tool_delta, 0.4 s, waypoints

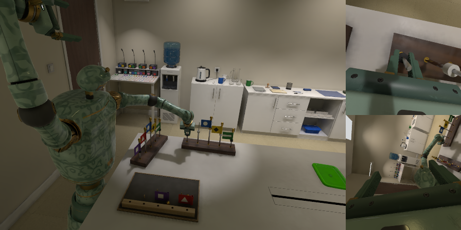R -334 7 750, 43 21 88, 39 84 -39, 110. L 141 795 1455, 8 92 40, 98 0 -20, 20. Base. Camera 901, 1 40 92, 100 -3 0

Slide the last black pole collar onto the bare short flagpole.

R500501500499499500500 L500500500500500500517 B500500500
